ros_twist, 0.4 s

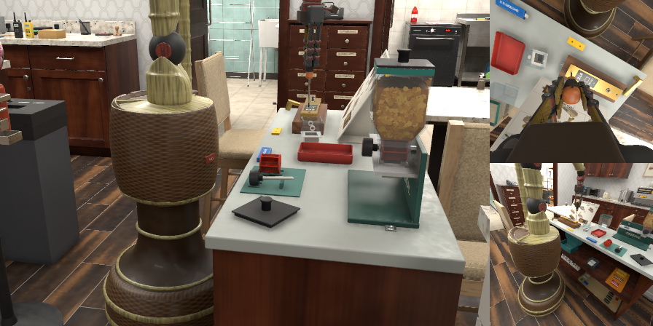R 481 205 1016, 0 0 -100, -73 68 0, 31. Base. Camera 1109 -1416 1241, -45 83 -33, 88 48 0

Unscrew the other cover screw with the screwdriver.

twist: {linear: {x: 0.007, y: 0.003, z: -0.012}, angular: {x: 0.00, y: 0.00, z: 0.00}}
gripper: {position: 0.000}
cmd_vel: {linear: {x: 0.000, y: 0.000}, angular: {z: 0.000}}
